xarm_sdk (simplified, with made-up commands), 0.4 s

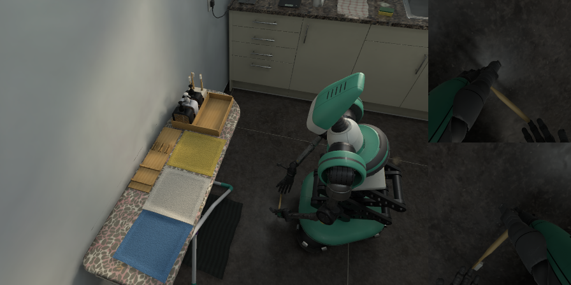R 345 -56 149, 4 94 -33, 14 -33 -93, 30, tips 56 104 74, 27 144 97, 4 154 101, -18 145 97, -40 123 85. L 338 35 151, 5 -95 -30, -14 -31 94, 28, tips 55 -104 75, 26 -141 101, 5 -153 102, -18 -145 97, -40 -123 85. Base. Camera 438 1015 1903, 23 -61 -76, -95 -30 -5
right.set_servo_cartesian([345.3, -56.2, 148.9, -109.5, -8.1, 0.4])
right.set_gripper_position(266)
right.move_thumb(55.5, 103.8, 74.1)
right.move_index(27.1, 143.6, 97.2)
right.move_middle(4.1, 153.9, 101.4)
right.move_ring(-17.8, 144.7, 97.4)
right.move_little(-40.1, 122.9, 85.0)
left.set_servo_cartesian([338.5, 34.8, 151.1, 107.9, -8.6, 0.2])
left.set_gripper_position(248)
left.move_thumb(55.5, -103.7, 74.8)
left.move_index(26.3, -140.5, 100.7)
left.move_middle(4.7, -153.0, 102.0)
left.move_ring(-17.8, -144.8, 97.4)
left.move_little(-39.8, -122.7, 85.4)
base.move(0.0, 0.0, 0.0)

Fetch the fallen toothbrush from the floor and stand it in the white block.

right.set_servo_cartesian([350.8, -54.3, 171.0, -107.1, -9.6, 0.2])
right.set_gripper_position(128)
right.move_thumb(55.4, 103.7, 74.2)
right.move_index(26.8, 143.3, 97.7)
right.move_middle(4.1, 144.3, 111.2)
right.move_little(-40.0, 122.6, 85.3)
left.set_servo_cartesian([344.4, 32.1, 172.0, 106.3, -9.9, 0.5])
left.set_gripper_position(215)
left.move_thumb(55.2, -103.3, 75.3)
left.move_index(26.6, -143.5, 96.7)
left.move_middle(4.7, -146.0, 111.0)
left.move_ring(-17.9, -144.6, 97.8)
left.move_little(-39.9, -122.7, 85.3)
base.move(0.1, 0.0, 0.0)
